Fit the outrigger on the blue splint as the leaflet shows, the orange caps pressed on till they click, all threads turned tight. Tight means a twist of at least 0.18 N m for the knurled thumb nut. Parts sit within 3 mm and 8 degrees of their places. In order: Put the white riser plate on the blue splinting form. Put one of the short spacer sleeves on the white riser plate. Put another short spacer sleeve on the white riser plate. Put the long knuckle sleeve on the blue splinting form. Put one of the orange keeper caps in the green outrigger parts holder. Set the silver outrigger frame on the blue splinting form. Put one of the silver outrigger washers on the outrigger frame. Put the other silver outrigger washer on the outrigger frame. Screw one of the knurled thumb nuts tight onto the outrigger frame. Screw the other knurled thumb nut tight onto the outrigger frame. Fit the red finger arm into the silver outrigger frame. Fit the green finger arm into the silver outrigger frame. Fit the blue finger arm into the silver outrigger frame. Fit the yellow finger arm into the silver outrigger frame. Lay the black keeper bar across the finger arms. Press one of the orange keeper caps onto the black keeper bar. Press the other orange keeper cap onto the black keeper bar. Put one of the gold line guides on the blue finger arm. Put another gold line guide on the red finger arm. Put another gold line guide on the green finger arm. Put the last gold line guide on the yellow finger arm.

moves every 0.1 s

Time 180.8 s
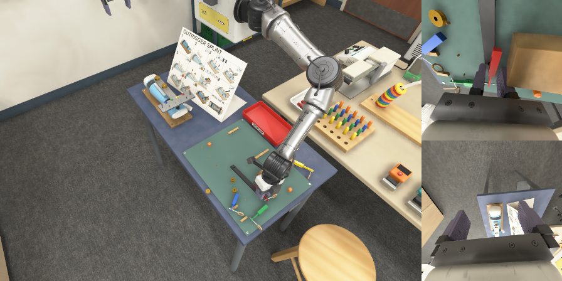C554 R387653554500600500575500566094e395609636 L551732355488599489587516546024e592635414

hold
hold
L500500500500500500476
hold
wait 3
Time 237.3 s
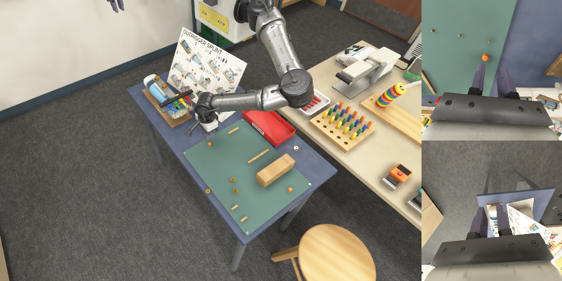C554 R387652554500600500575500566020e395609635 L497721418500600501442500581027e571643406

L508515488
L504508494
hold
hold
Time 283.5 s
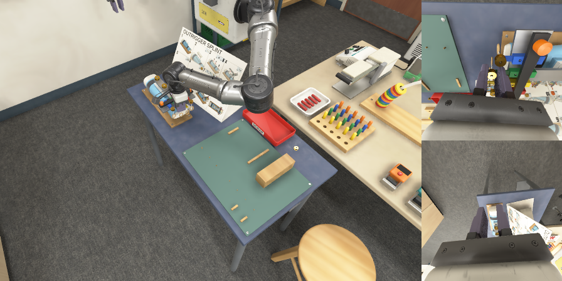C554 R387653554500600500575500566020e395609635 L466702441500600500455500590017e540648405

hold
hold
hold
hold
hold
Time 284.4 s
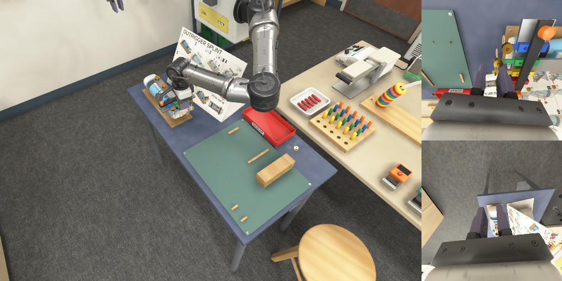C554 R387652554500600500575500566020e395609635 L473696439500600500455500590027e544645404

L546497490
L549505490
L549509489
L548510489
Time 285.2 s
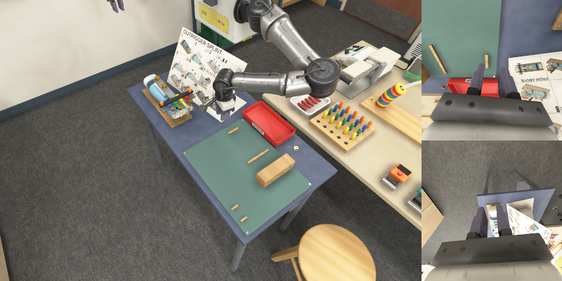C554 R387653554500600500575500566020e395609636 L515703430500600500455500590030e590637413

L548512488
L548512489
L548512489
L548512489
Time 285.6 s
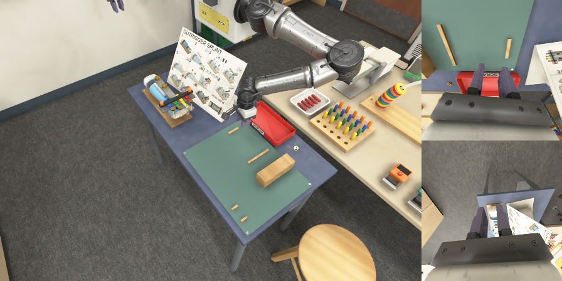C554 R387653554500600500575500566020e395609636 L536709426500600500455500590030e609629424

L548512489e531481528
L548512489e527483528
L547512489500501500500e524484527
L548512489
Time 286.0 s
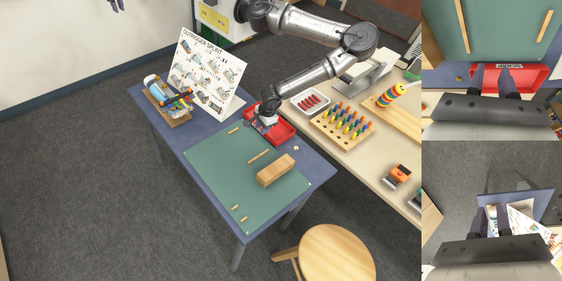C554 R387653554500600500575500566020e395609636 L558714421500600500456500590030e621621437

L548511489
L548511489
L548512489
L547513489
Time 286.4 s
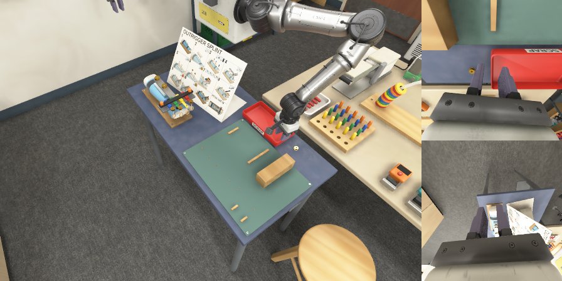C554 R387653554500600500575500566020e395609635 L579720417500600500456500590030e626614445

L544515490e505497509
L540516491
L530513493
L519510495
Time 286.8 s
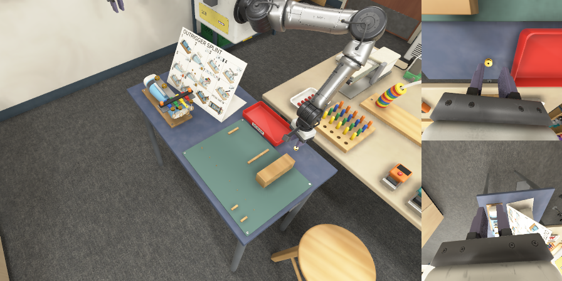C554 R387653554500600500575500566020e395609635 L594726413500600500456500590030e627613447

L509506497
hold
hold
hold
hold
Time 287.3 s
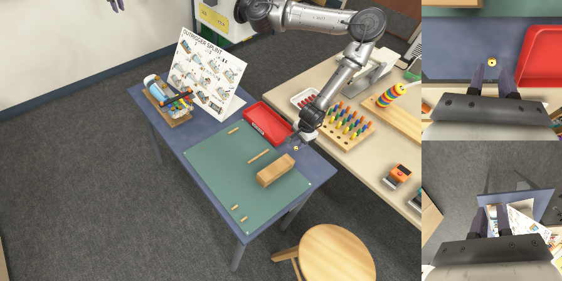C554 R387653554500600500575500566020e395609635 L596727413500600500456500590030e627613447

L499508500
L499516500
L499519499
L499517500
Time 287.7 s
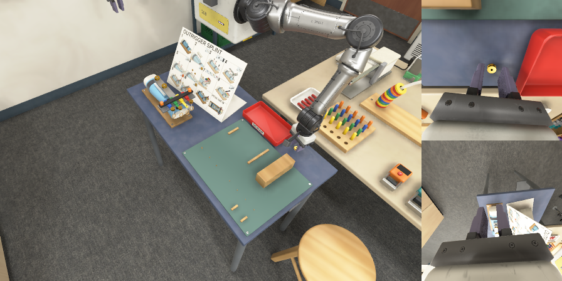C554 R387653554500600500575500566020e395609635 L595733413500600500456500590030e625616443

L500513500
L500509500
hold
L500501500
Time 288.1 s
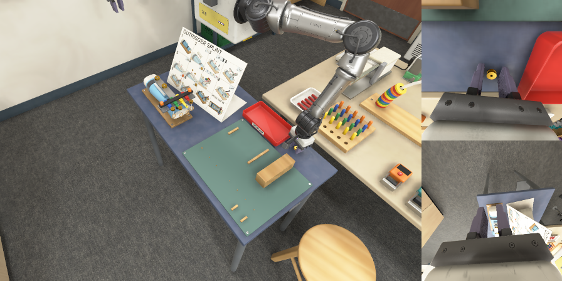C554 R387653554500600500575500566020e395609635 L595736413500600500456500590030e623618440

hold
hold
L500500500500500500470
hold
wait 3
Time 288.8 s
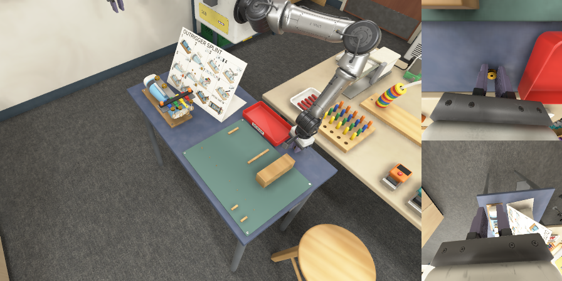C554 R387653554500600500575500566020e395609635 L595736413500600500456500590017e623618440

hold
hold
hold
L498490501
L494479502
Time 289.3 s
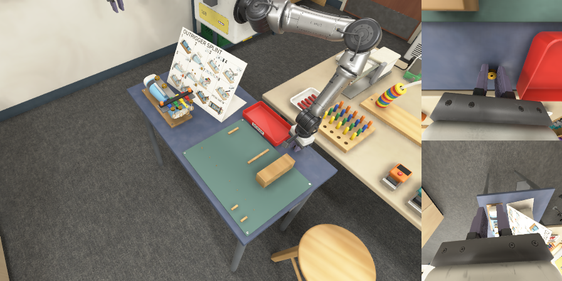C554 R387652554500600500575500566020e395609635 L595733413500600500456500590017e624617441

L483472505500499500500e510489516
L470470508500498500500
L459474511500497500500
L453479512
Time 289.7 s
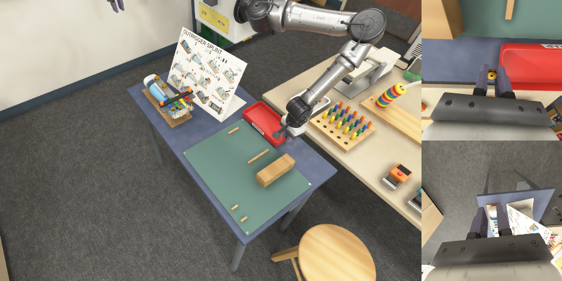C554 R387653554500600500575500566020e395609635 L581721417500600500453500588017e626614446

L450483513500498500500
L450485514e492514486
L450486514500498500500
L450487513
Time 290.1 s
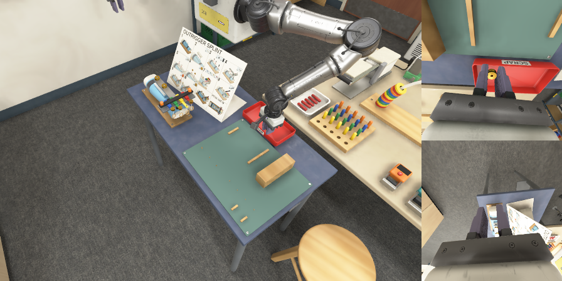C554 R387653554500600500575500566020e395609635 L559715422501600500451501587017e623619440

L450487513500498501500
L450487514501498501500
L450487514501498500500
L450487513500498500500
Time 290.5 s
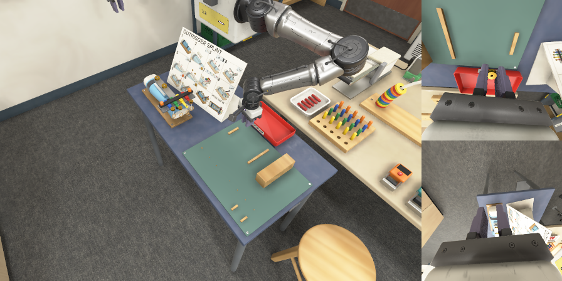C554 R387653554500600500575500566020e395609635 L536709428500600500448500586017e612627428

L450487513500498500500
L450487514500498500500
L450486514500498500500
L450486514500498501500
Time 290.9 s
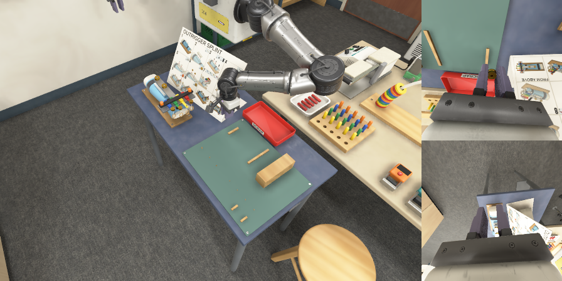C554 R387653554500600500575500566020e395609635 L514703434500600500446500584017e594636414

L450487513500498501500e446511478
L451487513500498500500
L450486513500498500500
L450487514500498500500
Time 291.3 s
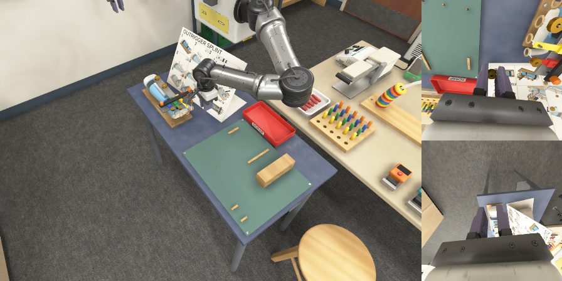C554 R387653554500600500575500566020e395608635 L492697439500600500443500582017e569641406

L452490514500498500500
L455492512
L465495510500499501500
L477498506500499501500
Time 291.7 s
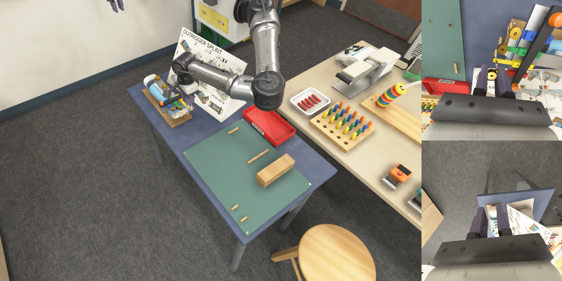C554 R387652554500600500575500566020e395608635 L475694444500600500441500581017e547643404

L489500503e487497500
Le495497500
hold
hold
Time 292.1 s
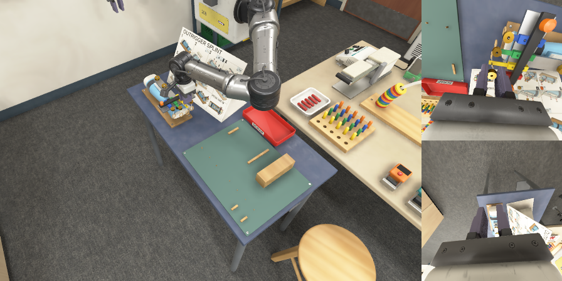C554 R387653554500600500575500566020e395609635 L473694444500600500441500581017e544643404

L500507500
L500514500
L501514501
L500511500500499500500
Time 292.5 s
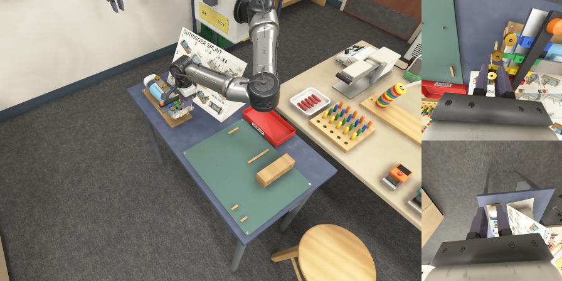C554 R387653554500600500575500566020e395609635 L473699444500600500441500581017e544645404

L500509500
L500508500
L500507500
L500506500
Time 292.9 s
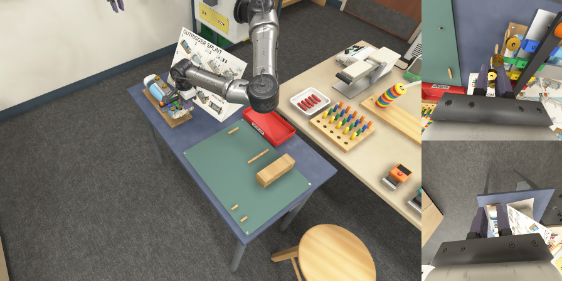C554 R387653554500600500575500566020e395609635 L473702444500600500440500580017e544647404

hold
hold
L500501500500500500510
L500501500500500500506
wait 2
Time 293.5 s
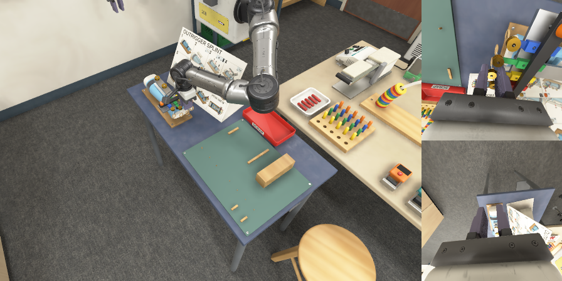C554 R387653554500600500575500566020e395609635 L473702444500600500440500580019e544647405

hold
hold
hold
hold
L501490500
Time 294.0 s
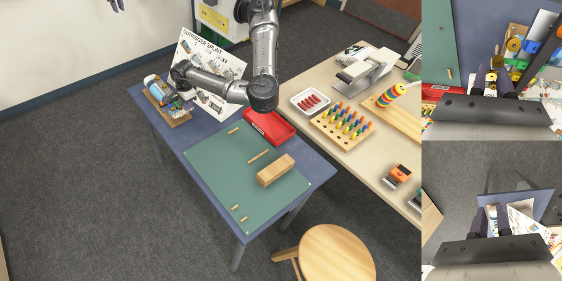C554 R387653554500600500575500566020e395609635 L473702444500600500440500580023e544647405

L504479498
L514471492
L525468487
L535468483
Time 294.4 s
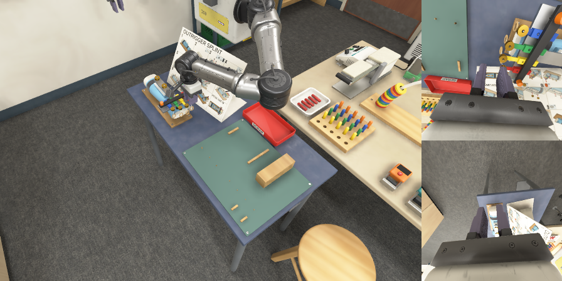C554 R387652554500600500575500566020e395609635 L481689440500600500440500580023e552641403

L538470482
L538472482
L534475483
L526480487
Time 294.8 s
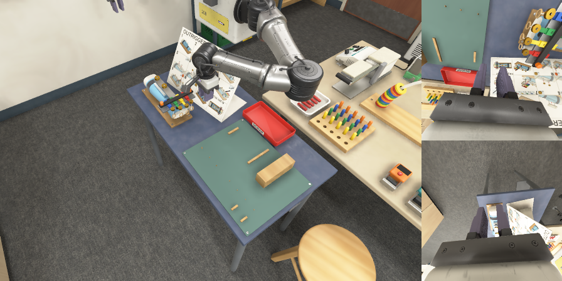C554 R387653554500600500575500566020e395609636 L497677433500600500440500580023e572634406

L518487491
L508494496
L502499499
L500500500
